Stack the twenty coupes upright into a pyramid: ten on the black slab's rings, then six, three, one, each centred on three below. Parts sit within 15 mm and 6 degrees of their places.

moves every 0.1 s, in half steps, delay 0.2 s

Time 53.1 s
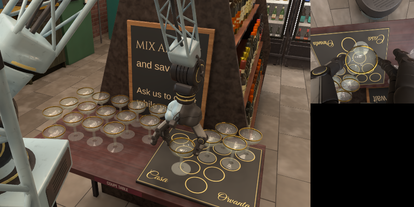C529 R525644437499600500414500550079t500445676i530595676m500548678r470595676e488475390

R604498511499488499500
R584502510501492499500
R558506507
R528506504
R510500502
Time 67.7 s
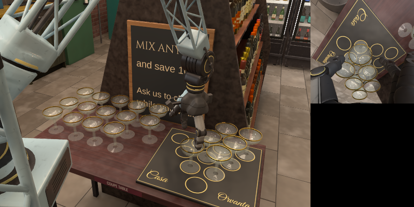C529 R531639451500600502472498596100t500437676i530623658m500560678r470622660e486477399

R397500544r500503497
R397504544r500503497
R397506544499498501500
R399504546
R399504546501496501500r500503497
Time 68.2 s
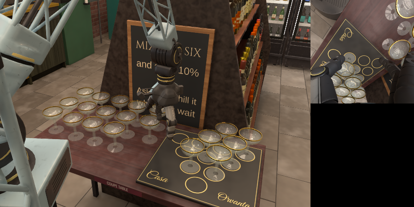C529 R508638461500600501471499596100t500437676i530623659m500560678r470621660e473472407

R397504544
R399504543500498500500
R399504546r500503497
R399506546499498501500
R399504543r500503497
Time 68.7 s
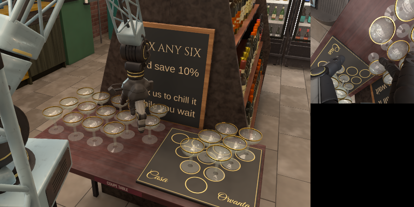C529 R479640474500600501469499595100t500437676i530623659m500560678r470620661e459471416

R399504543501498501500r500503497
R397504544501498501500r500506494
R399504543500498500500
R400504544500498500500
R399504546500496500500
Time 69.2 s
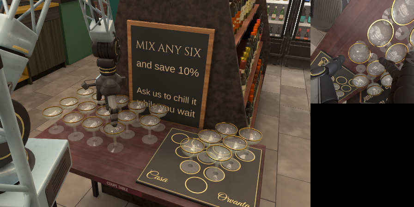C529 R455641484500600501468499595100t500437676i530623659m500560678r470617663e445472426

R399504546
R397506544
R397504544501498501500
R399504543
R400504544501498501500
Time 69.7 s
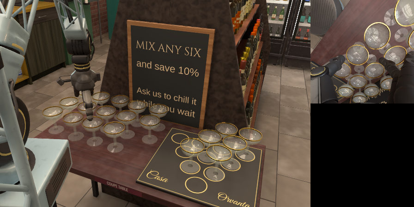C529 R426642497500600500466500594100t500437676i530623659m500560678r470619662e430475434

R397504544500498500500
R399504543499498501500
R401506543
R404506543501498501500
R418508534
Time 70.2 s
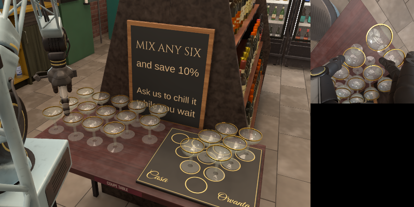C529 R400643508500600499464501593100t500437676i530623659m500560678r470619662e415480441

R441510524
R470508514
R490504507
hold
hold
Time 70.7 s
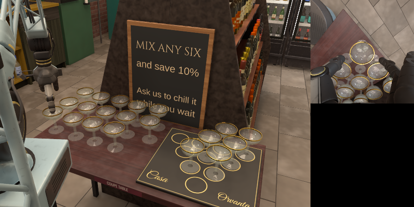C529 R384645516500600500464500593100t500437676i530623659m500560678r470619662e405485446

hold
R500526500t500502500i500502498m500498500
R501550499t500505500i500500499m500493500r500504496
R501560499t500501500i500502498m500499500r500506495
R500546500t500505500i500501499m500494500r500504496
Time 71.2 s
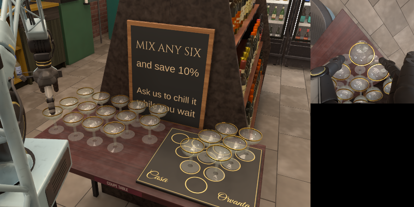C529 R384649515499600500464500593099t500437676i530622659m500560678r470619662e405486447

R499524499t500499500i500505496m500502500r500505496
R500508500r500503497
hold
Rt500499500m500502500
Rt500502500m500498500
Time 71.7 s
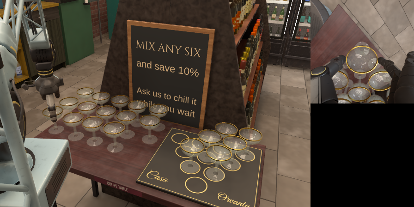C529 R384657515499600500464500593095t500439676i530624658m500557678r470624658e404492452

Rt500506500m500495500
Rt500509500m500491500
Rt500511500m500490500
Rt500501500i500499501m500496500r500499501
Rt500504500i500496504m500491499r500494505
Rt500508499i500493506m500484498r500493506
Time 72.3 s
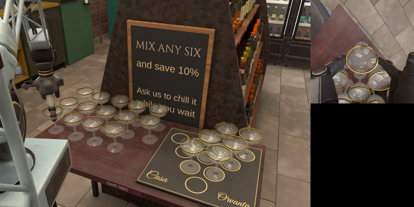C529 R384657515499600500464500593082t500446676i530625657m500551678r470624657e404492452

Rt500509499i500492507m500484498r500492506
Rt500514499i500492506m500481498r500492506
R500496500i500492506r500492506
R500482500t500513499i500492506r500492505
R500464500t500512499i500492505r500492505
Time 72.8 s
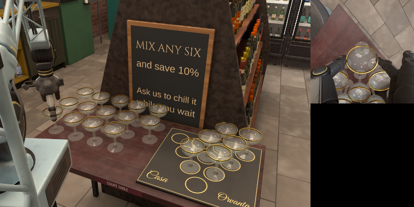C529 R384657515499600500464500593079t500447676i530615665m500549678r470614665e404492452

R500430497m500482497r500492505
R501402499t500511499i500497502r500492505
R503386500i500495503m500482498r500492505
R507388499r500494503
R531406496499496499500i500498501m500483498
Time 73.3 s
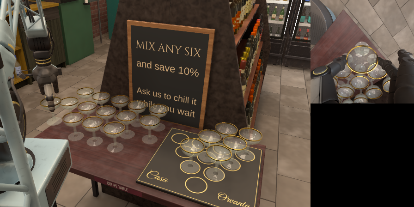C529 R384644515499600500464499593079t500447676i530606671m500550678r470603672e405484445

R560426492499490499500i500499500
R588456488499482501500i500499500r500497501
R606478483499474501500i500497501
R611494480499470499500i500496502
R611496483499468499500i500496502
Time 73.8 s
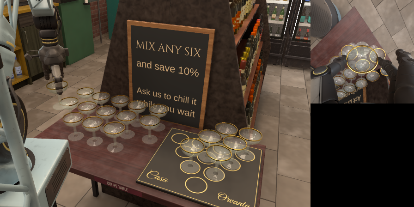C529 R398623513499600500455499589079t500447676i530601674m500550678r470596676e414472433

R610498482500468500500
R611498483500468500500
R613498482499468499500i500498501
R610498482499468499500
R611498483499470499500
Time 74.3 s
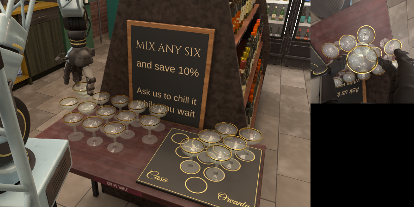C529 R427622508499600500431499572079t500448676i530597676m500550678r470595676e431470428

R611498483500470500500
R609498483500468500500
R610498482500468497500
R610496482500468497500
R611498483500468500500
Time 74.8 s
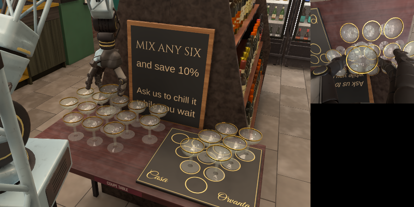C529 R453623504499600500415500552079t500447676i530596676m500550678r470595676e447471423

R613498482500468500500
R613500482500470500500
R609498483500470497500
R609498483500468497500
R610498482500468500500
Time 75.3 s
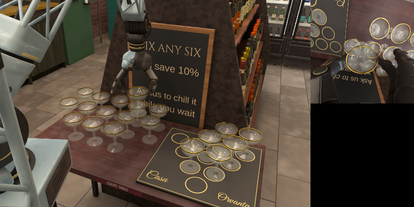C529 R482623500499600500403499525079t500447676i530596676m500550678r470595676e464474418

R611500480500468500500
R610504482501468499500
R606514483500470497500
R601530484500470497500
R600544485500472500500
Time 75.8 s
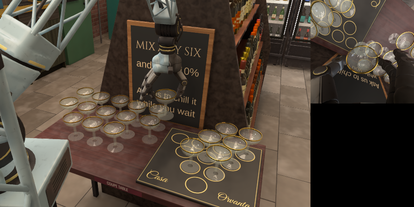C529 R513624495500600500400500493079t500447676i530596676m500550678r470595676e480480412

R599550484500474500500
R596552484501474499500
R591552485500478497500
R584550486500486497500
R564540491501494499500
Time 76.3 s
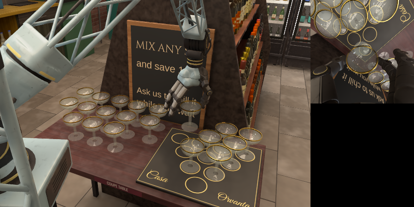C529 R539636491499600500405499468079t500447676i530596676m500550678r470595676e497493410

R537528493
R516512497
hold
hold
hold
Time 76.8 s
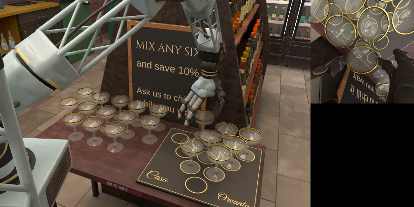C529 R551645489500600500407500464079t500447676i530596676m500550678r470595676e506504409

hold
hold
R501512501497500503500
R501528501496500504500
R501538501
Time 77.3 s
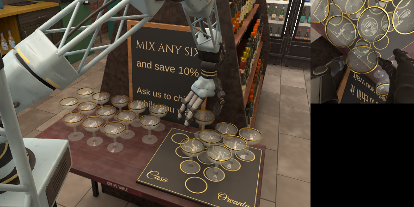C529 R551645489500600500407500464079t500447676i530596676m500550678r470595676e506504409

R500534500
R499522499
R500514500
hold
hold
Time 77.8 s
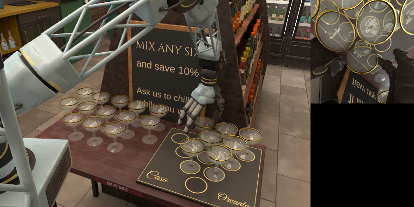C529 R551653489498600498407498464079t500447676i530596676m500550678r470595676e509510412

hold
R499500501t500508500i500499500m500487499
Rt500503500m500496500
Rt500499500i500501500m500501500
Ri500501500
Rm500501500
Rt500499500m500501500
Rt500497501m500503500
Rt500489501i500509495m500507500r500510495
Rt500484501i500516491m500510500r500517491
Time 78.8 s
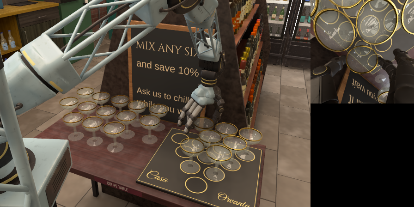C529 R551654489498600498407498464084t500445676i530596676m500552678r470595676e509511413

Rt500486500i500520487m500510500r500517490
R499496499t500492499i500521485m500504500r500521485
R499484499t500500499
R499466499t500506499
R496438498t500500499m500497500
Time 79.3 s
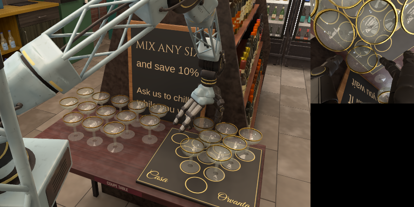C529 R551653489498600498407498464110t500429677i530620661m500562678r470618662e509510412

R486420499t500503500i500499501m500491500r500498502
R453434496t500502500i500501499m500499500r500501499
R422464495t500503500m500499500
R400488493t500504500m500504500
R393496492i500502498
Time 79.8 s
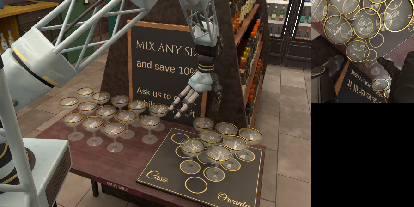C529 R545639488499600499407498464101t500433676i530623659m500558678r470623658e504500409

R390502491
R391506493500500500500
R389510493i500503497
R389510493
R390510491501498501500
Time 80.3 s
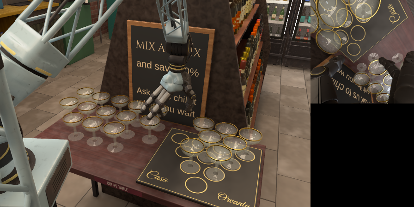C529 R517639486500600499407499464101t500436676i530622659m500560678r470625657e491488410

R391510493
R393510492
R390510491500500500500
R390510491
R390510491
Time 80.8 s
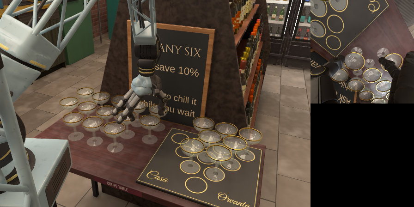C529 R488642484500600500407499463101t500437676i530622659m500560678r470625657e479481414

R394512493
R401512492
R424514493
R452512498
R479508500500500500500
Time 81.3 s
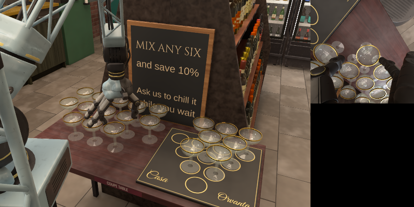C529 R461644482500600500407500463101t500437676i530622659m500560678r470625657e464476421

hold
R499500499
hold
R500504500t500502500i500502498m500499500
R501524501t500503500m500497500r500499501
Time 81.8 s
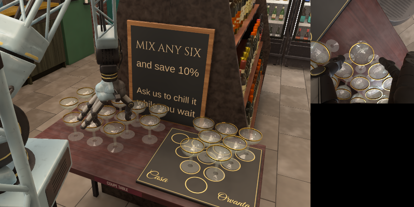C529 R457646482500600500407500463101t500437676i530622659m500560678r470625657e460476424

R503548503t500506500i500499500m500491500r500495504
R503554503t500501500i500503497m500499500r500501500
R501544501i500505496
R500522500i500505496r500503498
R500508500i500505496
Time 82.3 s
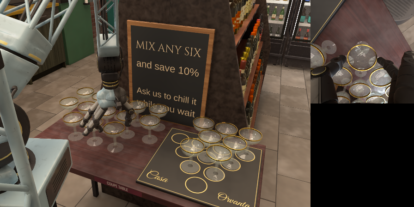C529 R457655482500600499407500463093t500440676i530619662m500556678r470623658e461481430

R500500500
Ri500501499
Rt500502500m500499500
Rt500506500m500495500
Rt500509500m500492500
Rt500511500m500490500
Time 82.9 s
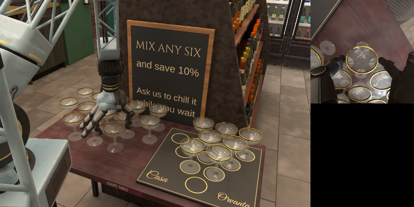C529 R457657482500600500407500463095t500440676i530625657m500558678r470625657e461483432

Rt500499500i500499501m500498500
Rt500502500i500497503m500493499r500497502
Rt500506499i500493506m500486498r500493506
Rt500510499i500492507m500483498r500493506
Rt500514499i500492507m500481498r500492506
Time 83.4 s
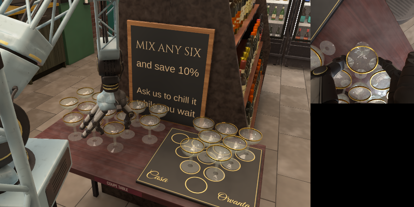C529 R457657482500600500407500463082t500445676i530623658m500550678r470623659e461483432

R500496500i500492506r500492506
R501484499i500492506m500482498r500492506
R504468496t500512499i500493505r500492505
R521456481500502500500i500495504m500482498r500492505
R541452465500504500500t500511499i500498501r500492505
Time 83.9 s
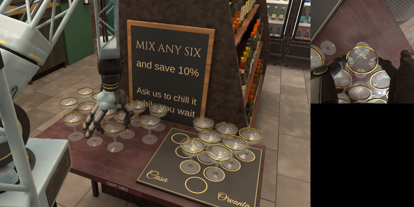C529 R458655482500600500407500463079t500447676i530611668m500549678r470611668e461483431

R568464450500508500500r500492505
R585480445501510501500i500501499m500483498
R596492448500510500500
R601492454500512500500
R604492466500512500500
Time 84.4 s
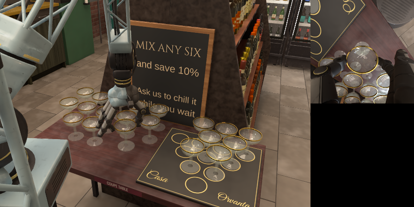C529 R472647472500600500405500469079t500447676i530603673m500549678r470600675e467476418

R606492477500512500500
R610492490500512500500
R609490501499510499500
R606490513499510499500
R604492522500512500500
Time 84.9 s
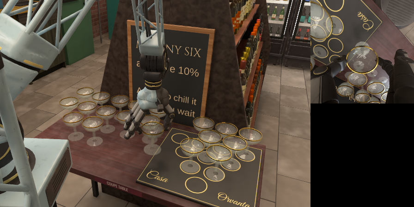C529 R500645465499600500402500479079t500447676i530603674m500549678r470599675e481477406

R599494532500512500500
R592496536501510499500
R569502532
R543504521500502497500
R519502510
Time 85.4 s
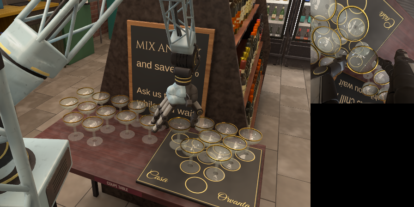C529 R526644472499600500401499488079t500447676i530603674m500549678r470599675e493486404

R504500504
hold
hold
R500514500
R500530500
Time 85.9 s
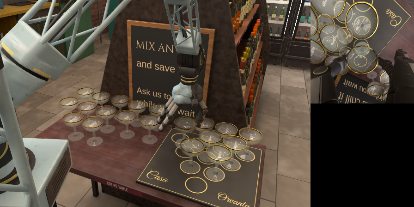C529 R530645474500600500401500489079t500447676i530603674m500549678r470599675e496489405

R500538500
R500534500
R499524499
R500514500
hold
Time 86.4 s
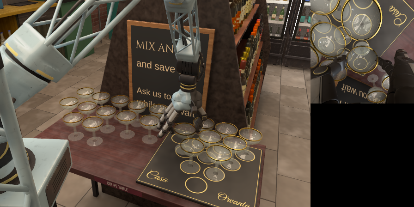C529 R530653474500600500401500488079t500447676i530603674m500549678r470599675e498493408

R499500499
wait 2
R500502500t500508500i500504498m500487499
Rt500503500i500501499m500496500
Rt500499500i500499500m500501500
Ri500499501
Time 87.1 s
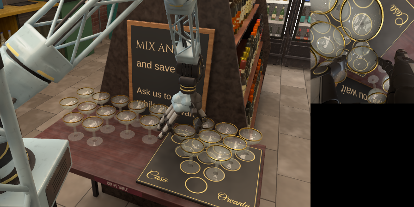C529 R530654474500600500401500488079t500447676i530603674m500549678r470599675e498494409

Rt500499500i500496502
Rt500499500m500501500
Rt500497500i500501499m500503500r500503498
Rt500493500i500509495m500508500r500511494
Rt500492500i500516490m500508500r500515491
